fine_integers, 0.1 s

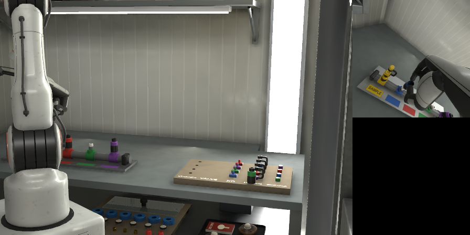R 358 489 125, 0 0 -100, 87 49 0, 7, tips 24 46 155, 25 84 157, 9 64 89, -15 61 80, -31 60 72. Base. Camera -445 -993 472, 69 70 -19, 71 -70 1
35801,48914,12510,15770,27132,-37,718,2444,4567,15515,2520,8429,15718,917,6400,8907,-1474,6139,7957,-3121,5951,7208,0,0,0

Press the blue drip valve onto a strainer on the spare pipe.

35817,48877,11887,15774,27129,-48,0,2547,5518,15141,2691,7484,15243,919,6365,8891,-1467,6114,7959,-3037,5910,7255,-16,4,1
